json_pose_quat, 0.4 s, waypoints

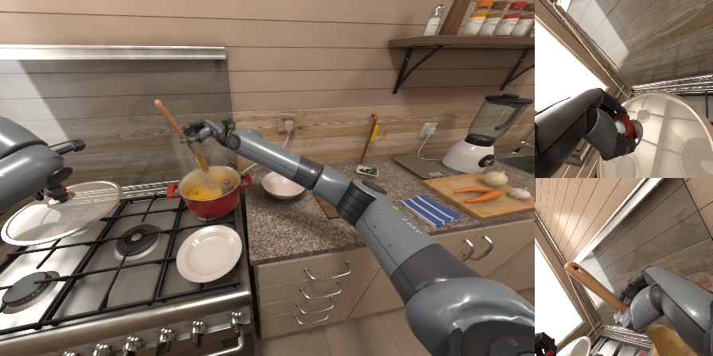R 750 93 302, 1 97 -26, 96 6 28, 15, tips 17 30 123, 25 62 124, 6 61 124, -14 61 120. L 647 427 216, 9 9 -99, -71 -69 -12, 28, tips 17 -22 123, 26 -69 124, 6 -63 123, -14 -62 121. Base. Head -15 34. Camera 137 -22 519, 80 -22 -56, -26 -97 0
{"right": {"position": [0.750, 0.093, 0.302], "rotation": [0.359, -0.475, -0.635, -0.492], "gripper": 0.015, "thumb": [0.017, 0.030, 0.123], "index": [0.025, 0.062, 0.124], "middle": [0.006, 0.061, 0.124], "ring": [-0.014, 0.061, 0.120]}, "left": {"position": [0.647, 0.427, 0.216], "rotation": [0.057, -0.919, 0.390, -0.022], "gripper": 0.028, "thumb": [0.017, -0.022, 0.123], "index": [0.026, -0.069, 0.124], "middle": [0.006, -0.063, 0.123], "ring": [-0.014, -0.062, 0.121]}, "base": [0.000, 0.000, 0.000], "head": [-0.263, 0.595]}

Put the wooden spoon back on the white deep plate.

{"right": {"position": [0.680, 0.101, 0.302], "rotation": [0.304, -0.443, -0.734, -0.414], "gripper": 0.000, "thumb": [0.019, 0.054, 0.114], "index": [0.024, 0.048, 0.120], "middle": [0.006, 0.055, 0.122], "ring": [-0.014, 0.058, 0.119]}, "left": {"position": [0.646, 0.427, 0.219], "rotation": [0.060, -0.916, 0.396, -0.021], "gripper": 0.013, "thumb": [0.019, -0.047, 0.117], "index": [0.025, -0.052, 0.120], "middle": [0.006, -0.051, 0.117]}, "base": [0.000, 0.000, 0.001], "head": [-0.261, 0.595]}
